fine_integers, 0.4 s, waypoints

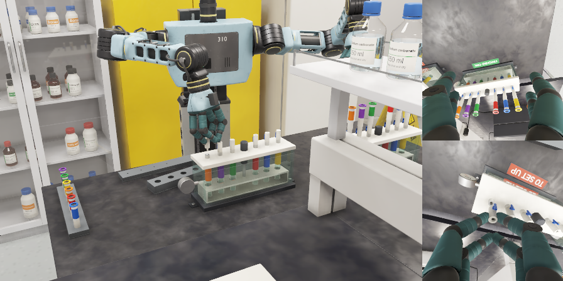R 591 -94 201, 18 18 -97, -60 80 3, 6, tips 19 -11 129, 19 11 130, -19 5 128, -19 -5 128. L 340 462 292, 26 0 -97, 0 100 0, 112, tips 19 66 131, 19 -66 131, -19 -66 131, -19 66 131. Base. Camera 1608 -273 615, -91 16 -38, 18 98 -3
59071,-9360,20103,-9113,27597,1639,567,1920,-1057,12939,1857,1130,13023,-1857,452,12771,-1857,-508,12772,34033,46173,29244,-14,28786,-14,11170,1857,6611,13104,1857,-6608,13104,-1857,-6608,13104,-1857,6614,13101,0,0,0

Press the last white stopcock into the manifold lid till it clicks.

59122,-9404,17886,-9103,27601,1637,0,1903,1247,11637,1857,-2469,10427,-1857,-2450,10665,-1857,2392,10668,34026,46103,29273,-62,28810,-40,11170,1857,6611,13104,1857,-6609,13104,-1857,-6608,13104,-1857,6614,13101,14,4,-1
